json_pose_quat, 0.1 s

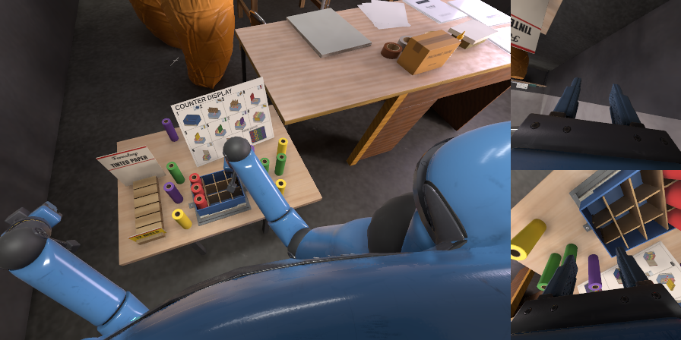R 494 -106 1048, 22 -6 -97, 37 93 3, 63. L 475 458 1189, 68 41 -60, -52 86 0, 47. Base. Camera 94 -22 1755, 48 -17 -86, -34 -94 0
{"right": {"position": [0.494, -0.106, 1.048], "rotation": [0.113, 0.187, 0.976, -0.007], "gripper": 0.063}, "left": {"position": [0.475, 0.458, 1.189], "rotation": [0.429, -0.240, 0.862, 0.120], "gripper": 0.047}, "base": [0.000, 0.000, 0.000]}

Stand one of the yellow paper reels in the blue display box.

{"right": {"position": [0.469, -0.155, 1.047], "rotation": [0.126, 0.130, 0.983, -0.007]}}
